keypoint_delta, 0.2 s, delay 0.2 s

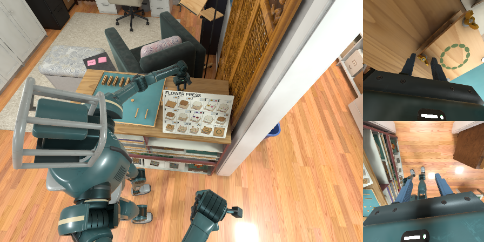R 84 709 57, 0 100 0, 13 0 -99, 58. L 14 1019 903, 0 100 -1, -91 0 -41, 40. Base. Camera 1952, 1 85 52, 100 -1 0

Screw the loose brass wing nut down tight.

L500500500519501496481501504 B500500500
